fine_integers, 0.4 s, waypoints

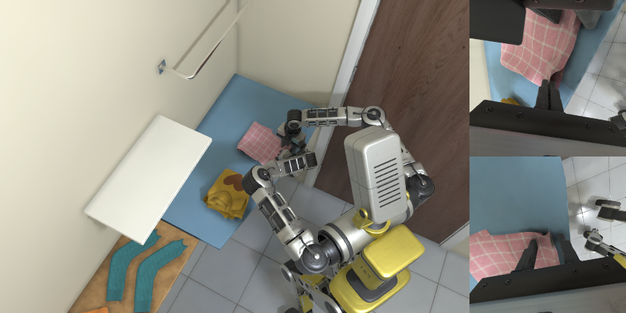R 530 -73 19, 0 1 -100, -93 -37 0, 42. L 486 29 26, 56 25 -79, -72 -32 -62, 2. Base. Camera -145 624 1554, 43 -27 -86, -53 -85 0
52994,-7268,1911,-25956,17508,154,4225,48572,2892,2570,-21310,13850,-4725,194,0,0,0

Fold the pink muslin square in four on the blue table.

53019,-7300,2219,-26068,17340,154,4225,48597,2894,2597,-21313,13856,-4722,0,-6,6,4
